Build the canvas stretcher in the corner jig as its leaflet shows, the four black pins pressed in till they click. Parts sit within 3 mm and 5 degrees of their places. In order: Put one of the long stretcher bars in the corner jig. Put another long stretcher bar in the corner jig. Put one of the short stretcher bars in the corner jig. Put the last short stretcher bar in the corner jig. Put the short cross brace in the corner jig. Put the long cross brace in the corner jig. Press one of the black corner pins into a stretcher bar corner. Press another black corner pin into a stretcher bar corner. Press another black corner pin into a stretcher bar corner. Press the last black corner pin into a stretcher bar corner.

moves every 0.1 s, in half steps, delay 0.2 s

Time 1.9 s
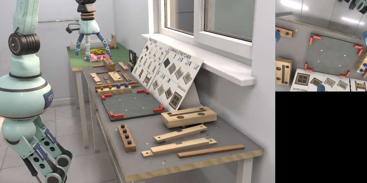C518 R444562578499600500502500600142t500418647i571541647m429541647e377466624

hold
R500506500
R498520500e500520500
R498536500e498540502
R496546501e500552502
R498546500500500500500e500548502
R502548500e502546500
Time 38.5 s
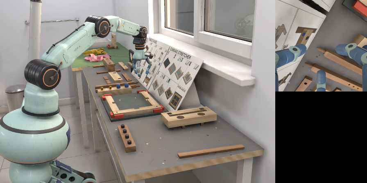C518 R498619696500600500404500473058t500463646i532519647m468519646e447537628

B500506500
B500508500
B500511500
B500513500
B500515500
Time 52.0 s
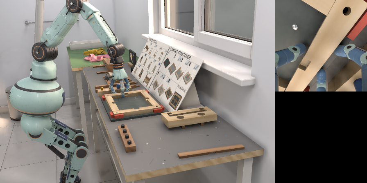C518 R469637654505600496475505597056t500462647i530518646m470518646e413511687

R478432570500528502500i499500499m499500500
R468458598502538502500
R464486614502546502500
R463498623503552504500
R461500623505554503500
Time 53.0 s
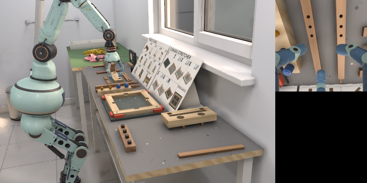C518 R455621700502600495542504591058t500463647i532519646m468518646e393495708

R461502623504558501500
R461502623504556501500
R463504623506552501500
R464512614506546499500
R469524604504542499500
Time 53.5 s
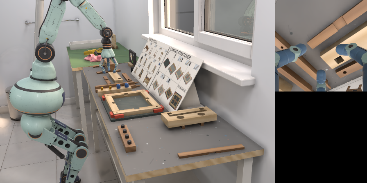C518 R444621734500600497582502556058t500463647i532519646m468518646e389494716

R479540568504530501500
R492548529504518501500
R499534508
R500512502502502500500
R498502500
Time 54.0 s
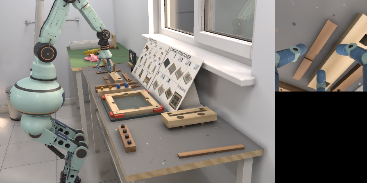C518 R438629755500600499596500527058t500463647i532519646m468518646e393497725

hold
R500502500t500506499i497498500m504498500
R502514498
R500528498t500505500i497498501
R500536500i497498500m503498500
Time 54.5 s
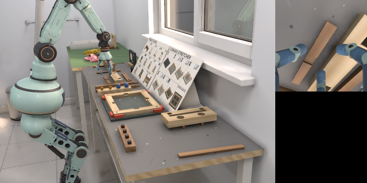C518 R438630755500600500596500526056t500464647i531519646m469518646e394498725

R502536500t500502500
R502530500t500509497i490494497m511494497
R500520500t500500499i499499501m500500501
R500510500t500498501i501501501m498501501
Ri504503502
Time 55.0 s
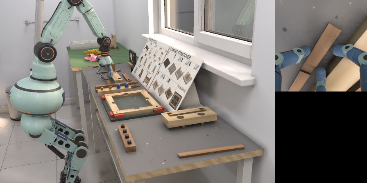C518 R438639755500600500596500527042t500472646i526514646m475514646e400502728

hold
Rt500499500
R500502500t500506500i495497500m505497500
Rt500512500i489494500m510494500
R500504500t500512500m511494500
Rt500502499i497498499m502499499
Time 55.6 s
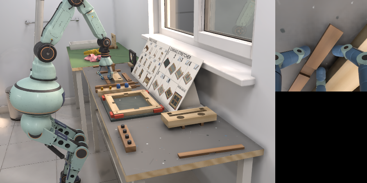C518 R438640755500600500596500527043t500471647i526515647m474514647e400503729

Rt500506496i495495496m505495496
Rt500511493i490491492m510491492
Rt500513494i489490493m512490493
Rt500515494m509491495
Rt500514495i497491498m503491498
